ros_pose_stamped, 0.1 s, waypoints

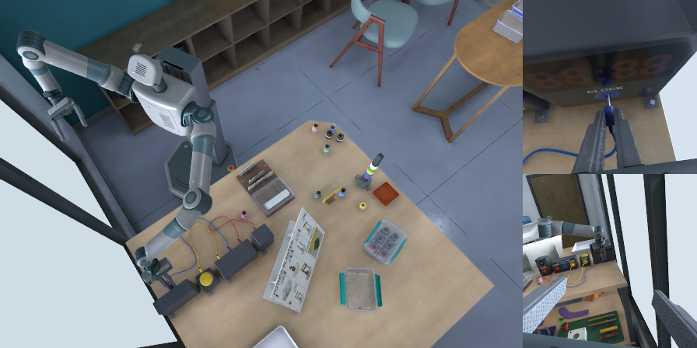R 411 -331 309, 50 84 -21, 78 -54 -33, 128. L 804 458 54, 20 44 -88, 91 -42 0, 13. Base. Camera 739 950 1786, -35 -21 -91, -48 88 -2
right_pose: {position: {x: 0.4105, y: -0.3311, z: 0.3089}, orientation: {x: -0.730, y: -0.266, z: -0.486, w: 0.400}}
right_gripper: {position: 0.1280}
left_pose: {position: {x: 0.8041, y: 0.4579, z: 0.0538}, orientation: {x: -0.815, y: -0.523, z: -0.210, w: 0.133}}
left_gripper: {position: 0.0126}
base: {forward: 0.0000, left: 0.0000, turn_left: 0.000}

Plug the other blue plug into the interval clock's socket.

right_pose: {position: {x: 0.4110, y: -0.3308, z: 0.3088}, orientation: {x: -0.730, y: -0.266, z: -0.486, w: 0.399}}
left_pose: {position: {x: 0.8125, y: 0.4760, z: 0.0547}, orientation: {x: -0.818, y: -0.514, z: -0.218, w: 0.141}}
left_gripper: {position: 0.0000}
base: {forward: -0.0001, left: -0.0002, turn_left: -0.001}
